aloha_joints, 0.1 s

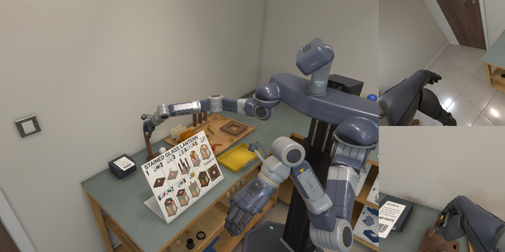R joints 65 80 -82 49 44 -62 79, 567 -665 182, 28 1 -96, 13 -99 3, 7, tips 15 30 124, 16 62 125, 7 43 68, -10 41 60, -21 41 54. L joints 28 70 -31 98 36 -116 25, 535 209 362, 0 0 -100, -100 0 0, 96, tips 15 12 123, 21 -106 124, 4 -106 125, -13 -107 122, -28 -104 102. Torso joints 573. Base. Camera 882 588 963, -38 -78 -49, -89 46 -4
[0.480, 1.216, -0.546, 1.704, 0.630, -2.023, 0.434, 1.00, 0.015, 0.012, 0.123, 0.021, -0.106, 0.124, 0.004, -0.106, 0.125, -0.013, -0.107, 0.122, -0.028, -0.104, 0.102, 1.141, 1.388, -1.432, 0.854, 0.773, -1.075, 1.383, 0.08, 0.015, 0.030, 0.124, 0.016, 0.062, 0.125, 0.007, 0.043, 0.068, -0.010, 0.041, 0.060, -0.021, 0.041, 0.054, 0.573, 0.000, 0.000, 0.000]

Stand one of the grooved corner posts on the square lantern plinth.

[0.480, 1.216, -0.546, 1.704, 0.630, -2.023, 0.434, 1.00, 0.015, 0.012, 0.123, 0.021, -0.106, 0.124, 0.004, -0.106, 0.125, -0.013, -0.107, 0.122, -0.028, -0.104, 0.102, 1.145, 1.387, -1.433, 0.860, 0.771, -1.077, 1.385, 0.00, 0.015, 0.035, 0.123, 0.015, 0.058, 0.124, 0.007, 0.043, 0.069, -0.010, 0.041, 0.060, -0.021, 0.040, 0.055, 0.573, 0.000, 0.000, 0.000]
